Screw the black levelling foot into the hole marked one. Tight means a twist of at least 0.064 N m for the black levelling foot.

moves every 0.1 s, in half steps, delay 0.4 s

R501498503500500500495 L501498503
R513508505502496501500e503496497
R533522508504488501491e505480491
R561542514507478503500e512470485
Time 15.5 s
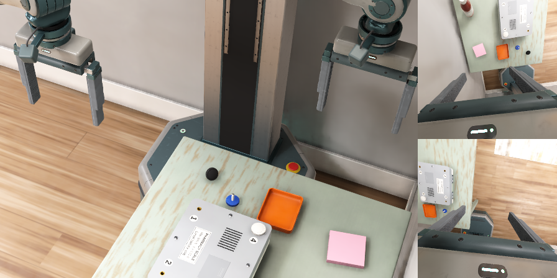C547 R437735482500600500408500540128e396701550 L572728472500600500409500541128e500643515

R585560517511470504491e524462477
R603574522515464506500e541456464
R611582523515462506491e555456457
R612584525518460504500e566474454
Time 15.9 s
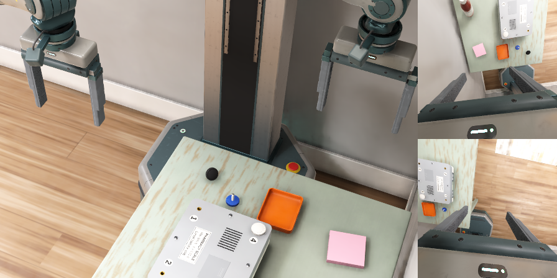C547 R439737483499600501407499537114e397700549 L572728473500600500409500540128e500644515

R612584525516460502491e578502452
R614584526519460501500
R615584524517460500491
R614584526519460501500
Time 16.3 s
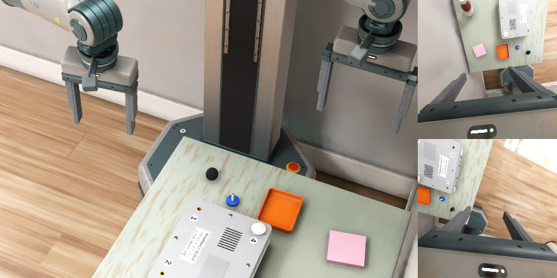C547 R455749486495599509402493518096e402693545 L572728472500600500409500541128e500643515

R614584526518460498491
R614582526518462498500
R615582524518462496491
R612582525518462496500
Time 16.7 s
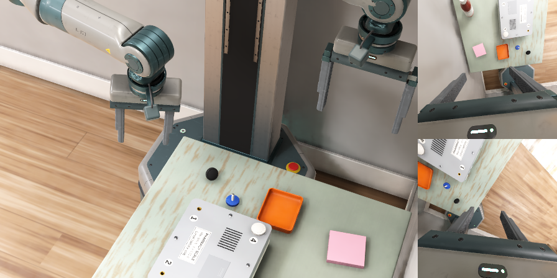C547 R473763490491598517401491495078e415695537 L572728472500600500409500541128e500643515

R610580525518462496496
R599572522516466497500
R581558518514472497500
R555538514510482497500
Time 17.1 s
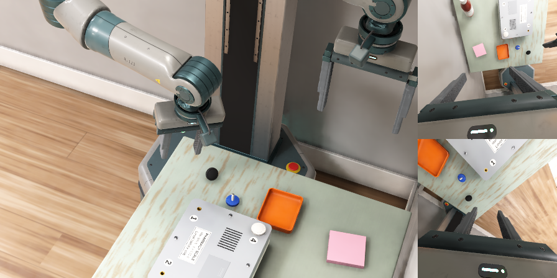C547 R492777494487596526404494472060e434704532 L572728472500600500409500540128e500643515

R529520509
hold
hold
hold
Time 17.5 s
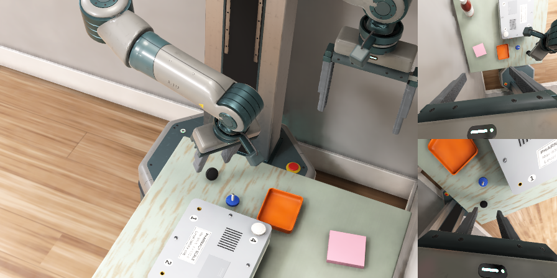C547 R507789497482593532411499455056e453712531 L572728472500600500409500541128e500643515

hold
hold
hold
R499496504e501492498
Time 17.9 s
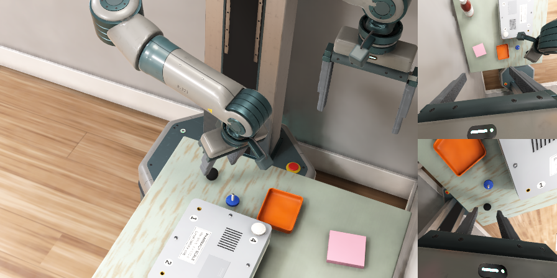C547 R509791498482593533412500453056e458714531 L572728472500600500409500541128e500643515

R498496506
hold
hold
hold
R495514509500500500496
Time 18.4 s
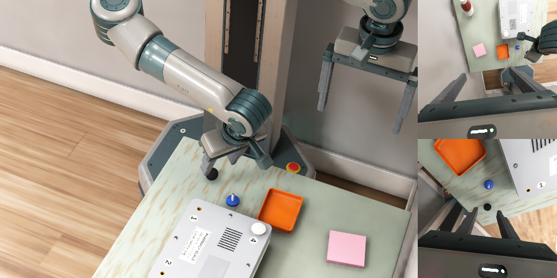C547 R510791498482593533412500453056e458713531 L572728472500600500409500541128e500643515

R492530514500502500490
R488548521
R487554523
R490550522498502499500
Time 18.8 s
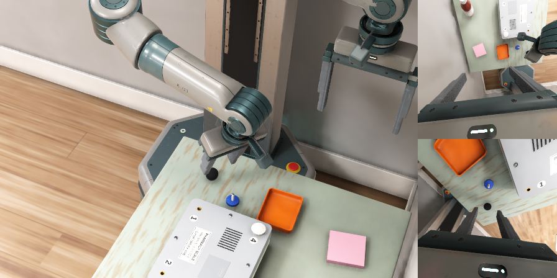C547 R509790498482593533412500453056e458713531 L572728472500600500409500541128e500643515

R490544520498502499496
R492536516
R492532514500500500500
R496520511
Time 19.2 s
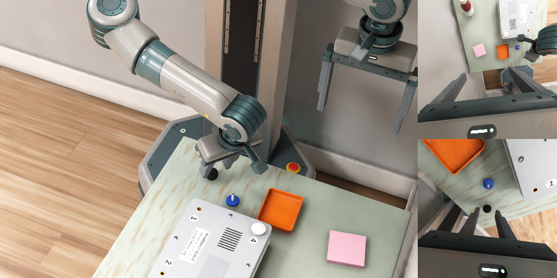C547 R508798501483593534411500454046e456717532 L572728472500600500409500541128e500643515

hold
hold
hold
R499498502500500500460
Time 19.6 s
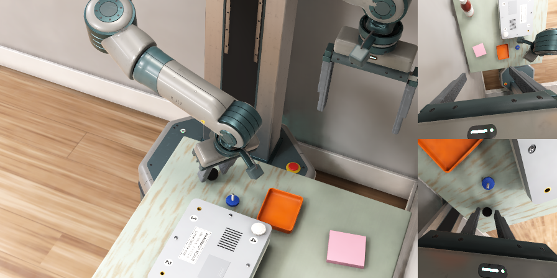C547 R506804503483593533411500454042e454721533 L572728472500600500409500541128e500643515

R499498502500500500460
R499498502500500500470
hold
hold
hold
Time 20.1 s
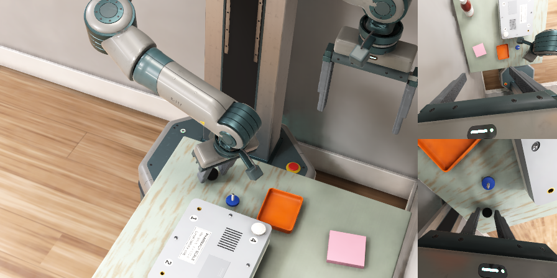C547 R506805503483593533411500454030e454722534 L572728472500600500409500541128e500643515

R499480497493500497500
R498460493484500492500
R495432485473500486500e423456494
R493414480466500483500e406448499
R492408476463500480500
R493412472459500478500
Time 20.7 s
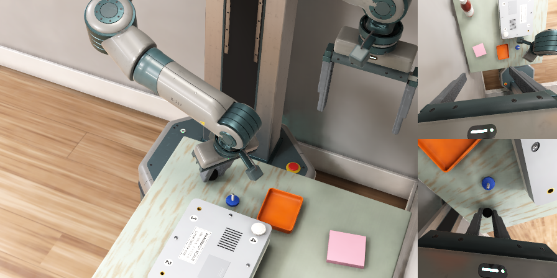C547 R506805503483593533411500454028e454722534 L572728472500600500409500541128e500644515

R493426463459500478500
R491444456459500478500
R489468449459500478500
R488486442457500477500
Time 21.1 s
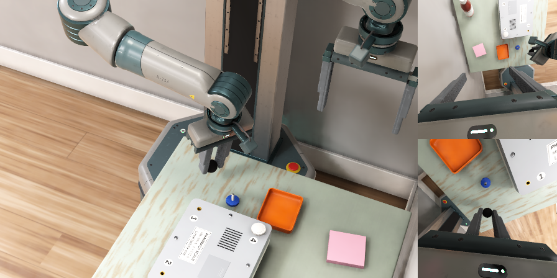C547 R506795500489598519411499454028e440714533 L572728472500600500409500541128e500643515

R487498437456500479500
R486504435456500479500
R486506435456500479500e443534538
R486506435455500477500e446540542
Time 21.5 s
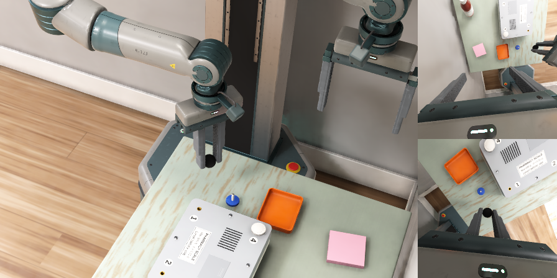C547 R505783493503600494411500454028e427711536 L572728472500600500409500540128e500643515

R487504437456500479500
R486502441458500480500
R489502451466500483500
R491500462473500486500
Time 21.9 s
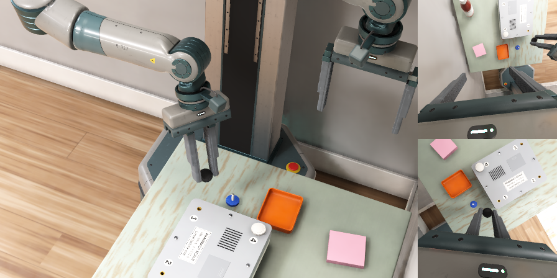C547 R503784482515594471411500454028e417715541 L572728472500600500409500541128e500643515

R495500479482500491500
hold
hold
hold
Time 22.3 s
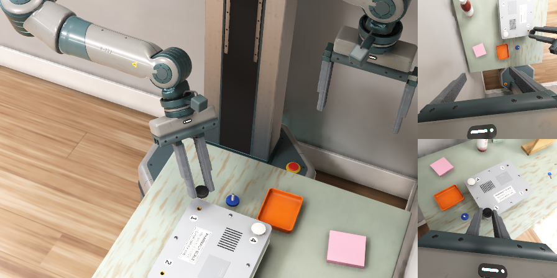C547 R501785472526583451411500454028e410722547 L572728472500600500409500541128e500643515

hold
hold
R498504499502500501500
R498508499
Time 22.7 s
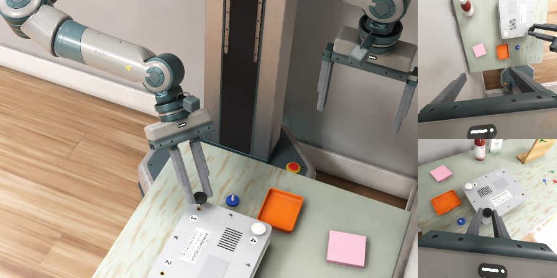C547 R500785469529578445411500454028e408725550 L572728472500600500409500540128e500643515

R498510499504500501500
R499512502
R501510503
R501510503
R501508503
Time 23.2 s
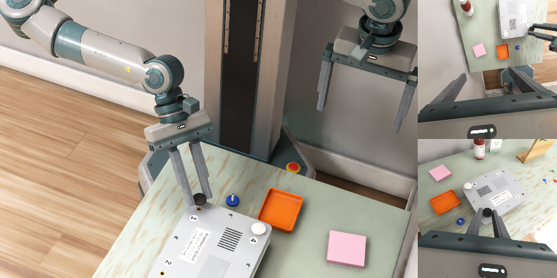C547 R500786469529579445411500454028e408725550 L572728472500600500409500541128e500643515

R499508502
R499506502
hold
hold
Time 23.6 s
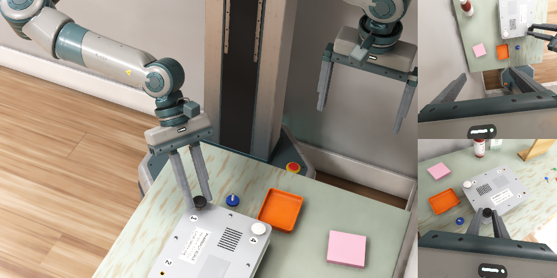C547 R500788469528580446411501454028e409726550 L572728472500600500409500541128e500643515

R499502502499516502500
R499500502499532502500
R499500502499544502500
R499500502499548502500e547528488
R499500502500548500500
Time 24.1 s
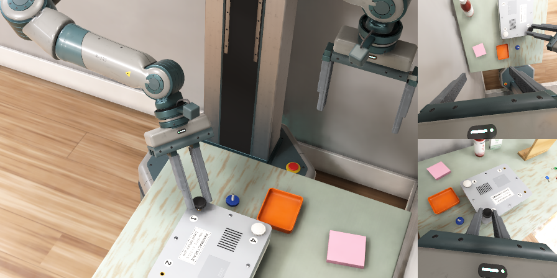C547 R500789469528579446411501454028e409726550 L572728473500600500409500541128e500643515

R499500502500550500500
R499500502500550500500
R499498502500548500500
R499498502500534500500
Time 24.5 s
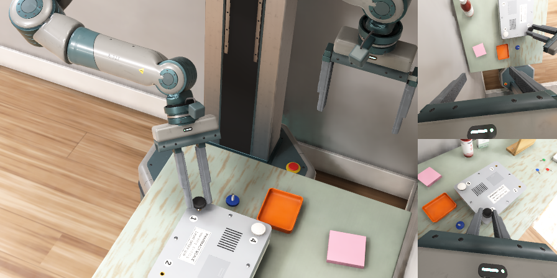C547 R500789469517579442404500473028e414731549 L572728472500600500409500541128e500643515

R499496502
hold
hold
hold
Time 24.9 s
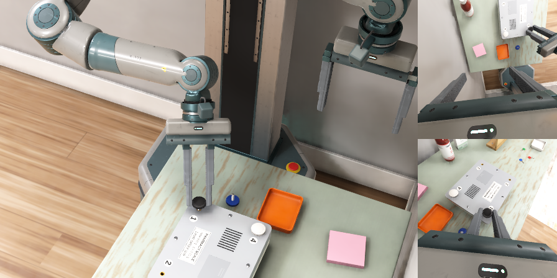C547 R500789469502579439400500496028e423735547 L572728472500600500409500541128e500643515

hold
hold
R499496502499500502514
hold
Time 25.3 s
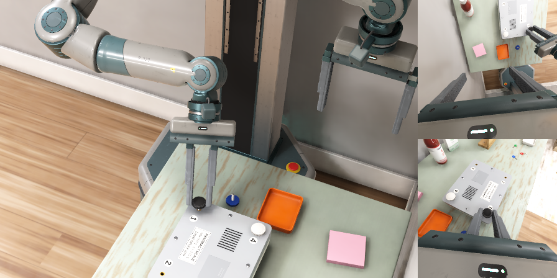C547 R500789469496580440400500508028e426736547 L572728472500600500409500541128e500643515

hold
hold
R499498502504500500500
R499500502516500497500
R499500502527500497500
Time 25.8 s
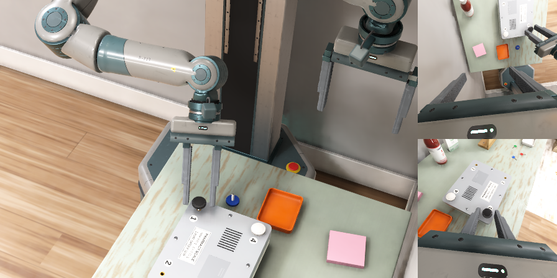C547 R500788469495579439400500508042e427736547 L572728472500600500409500540128e500643515

R501498503537500497500e521466472
R502498505542500497500
R500496504544502495500
R500496504545502494500
R500496504545500494500
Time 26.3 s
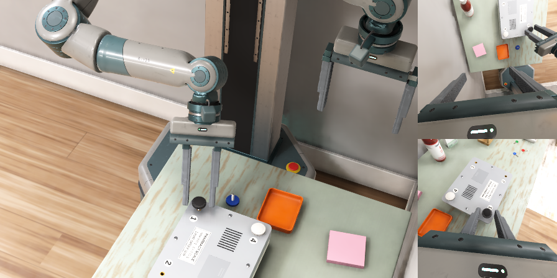C547 R499789469496583445400500508042e427735545 L572728472500600500409500541128e500643515

R502494505544500495497
R500496506544500495500
R500494504538500495500
R500494504531500497500
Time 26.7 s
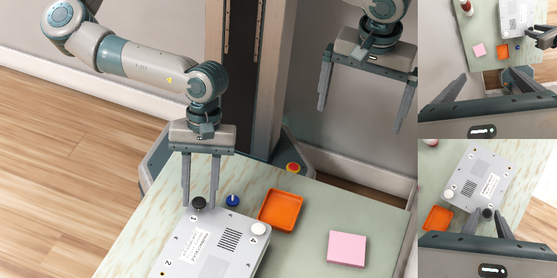C547 R499789469497594466400499508042e432729541 L572728472500600500409500541128e500644515

R500494504522500498500
R500496504
hold
hold
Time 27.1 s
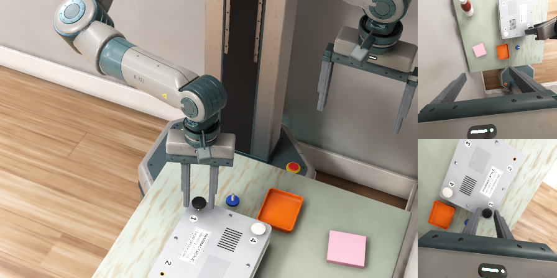C547 R500788469499600490400500508039e441724536 L572728472500600500409500541128e500644515

hold
hold
R499496504500500500497
R498496506500508500486
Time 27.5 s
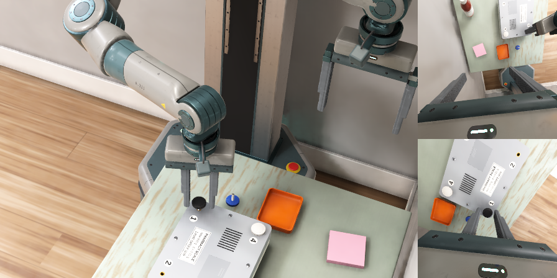C547 R500788469500600500400500508039e445722535 L572728472500600500409500541128e500644515

R498496506500544500500e501502503
R499496504500588500500
R499496504500622500500
R499496504500638500496
R499496504500644500500e514524508
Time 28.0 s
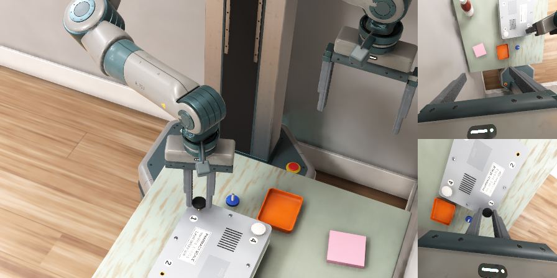C547 R500788469500600500400500508029e445722535 L572728472500600500409500541128e500644515

R499496504500644500500
R499496504500646500500
R499496504499646502500
R499496504499646502500e524526509
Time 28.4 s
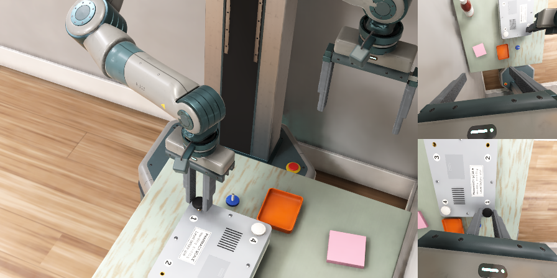C547 R500788469500600500415500552029e447725536 L572728472500600500409500540128e500643515

R499496504499630502500
R499496504498554499500
R499496502498466499510
R499496502500398500507e486474491
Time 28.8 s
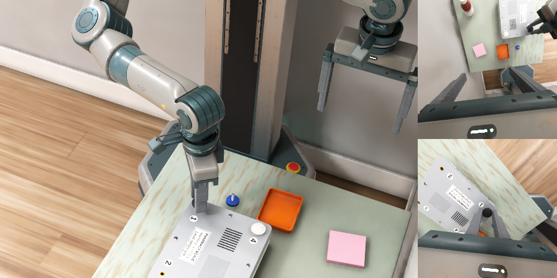C547 R500788469500600501479500598029e449730537 L572728472500600500409500541128e500644515

R499498504500366500500
R499498504500356500500
R499500504500352500500e481468488
R499498502501352498500
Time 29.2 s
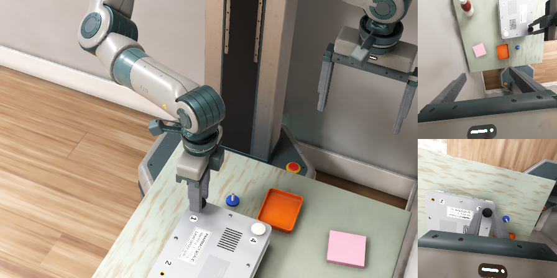C547 R500788469500600500530500595037e451732538 L572728472500600500409500541128e500644515

R499498502501352498500
R499496502501352498500
R499496504500352500500e492470488
R499496504500352500500
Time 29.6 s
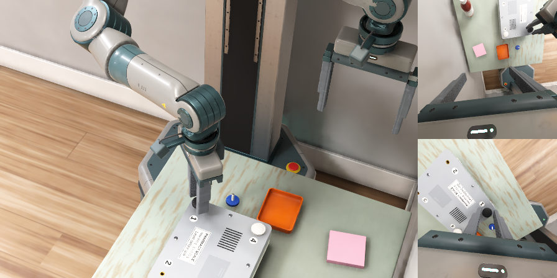C547 R500788470499600500456500590036e448728537 L572728472500600500409500541128e500644515

R499498504500352500500
R499498502500352500500
R499498502500350500500e497472490
R499498504500350500500
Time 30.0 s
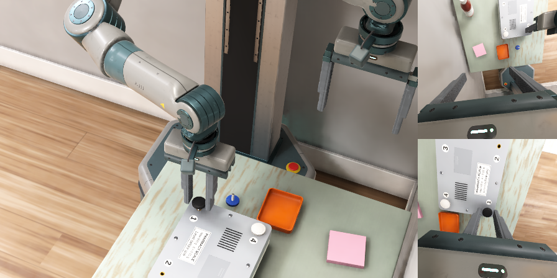C547 R500788469500600500404500528036e445723535 L572728472500600500409500541128e500643515

R499496504500352500500
R499498504500352500500
R499496502500352500500
R499496502500352500500e500478494
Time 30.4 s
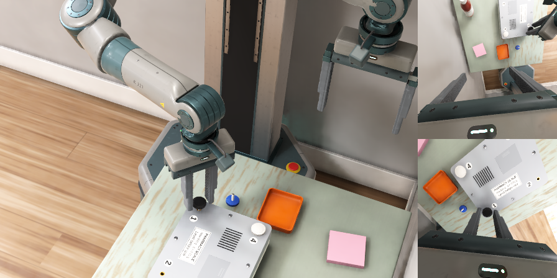C547 R500788469500600500414500448036e444719534 L572728472500600500409500540128e500643515

R501498503500352500500
R501498503500350500500
R499498504500350500500
R499498504500350500500
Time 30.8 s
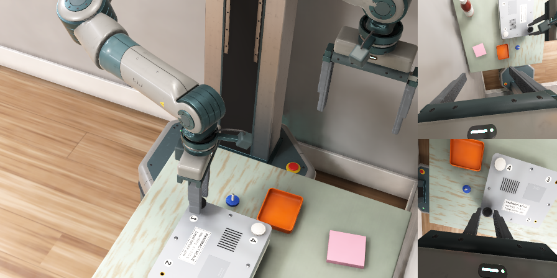C547 R499788469500600500480500402036e443715533 L572728472500600500409500541128e500643515

R499498504500352500500e497482497
R499496502500352500500
R499496502500352500500
R499496502501352498500
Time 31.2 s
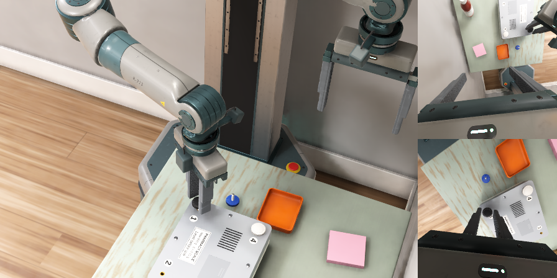C547 R500788469499600500559500419036e443712532 L572728472500600500409500541128e500643515

R499498504501358498500
R499498504500396500500
hold
hold
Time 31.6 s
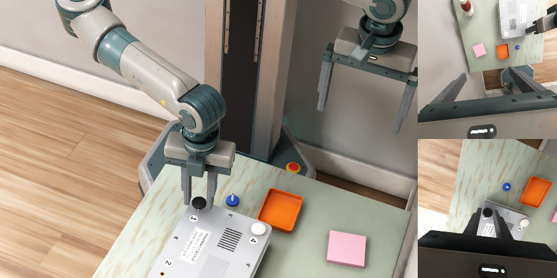C547 R500788469499600500599501488036e442709531 L572728472500600500409500541128e500643515

hold
hold
hold
R499498502500546500490e504498500
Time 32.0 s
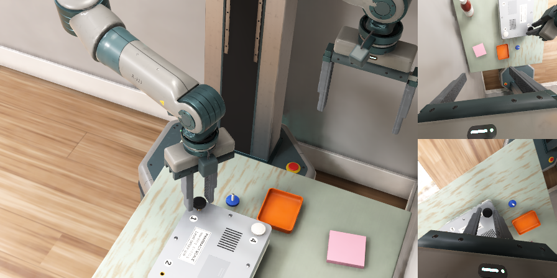C547 R500788470500600500587500549036e442708531 L572728472500600500409500541128e500643515

R499498502500590500500
R499498502500626500500
R499498502500640500500
R499498502498644499500e504512501
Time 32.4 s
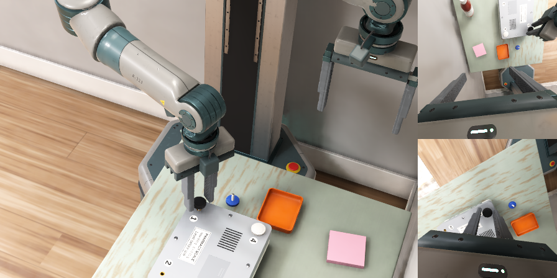C547 R500788470500600500585501552036e442708531 L572728472500600500409500541128e500643515

R499498502498646499496
R497498501498648499500
R497498501500648500500
R497498501500648500500
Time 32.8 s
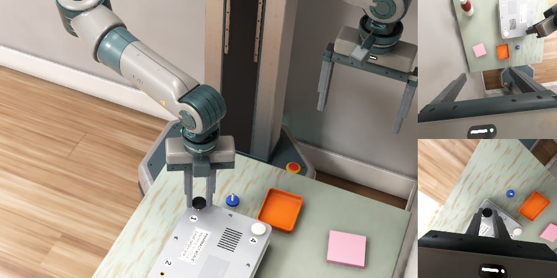C547 R500788470499600500600501498029e442709531 L572728472500600500409500541128e500644515

R497498503500646500500e505516504
R497498503497646501500
R497498503499646502500
R497498503499648502500
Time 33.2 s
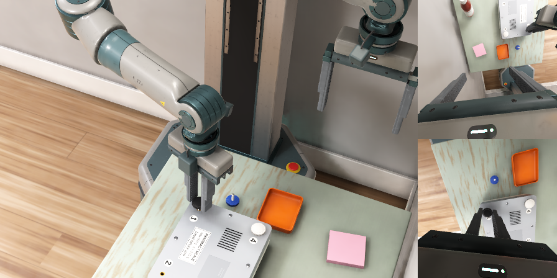C547 R500788470500600500567500425029e443712532 L572728472500600500409500541128e500644515

R497498503500648500500e507518503
R499498504500648500500
R499498504500646500500
R499498504499646502500
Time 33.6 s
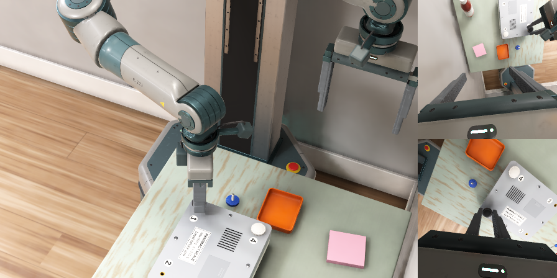C547 R500788469500600500492500400029e443714533 L572728472500600500409500540128e500643515

R499498504499646502500
R499498504499646502500e512522507
R499498504500646500500
R499498504500648500500
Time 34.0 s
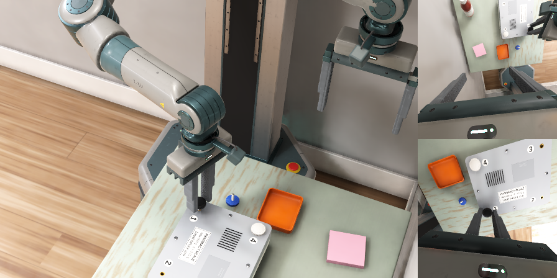C547 R500788469500600500421500438029e444718534 L572728472500600500409500541128e500643515

R499498504500648500500
R499498504500648500500e514524508
R499498504500646500500
R499498504500646500500
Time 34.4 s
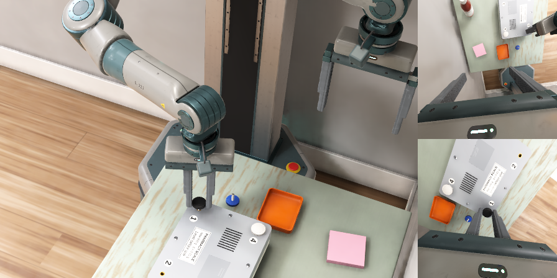C547 R500788469500600500400500505029e445722535 L572728472500600500409500541128e500643515

R499498504500646500500
R499498504499646502500e524526509
R499498504500632500500
R499498504500556500500
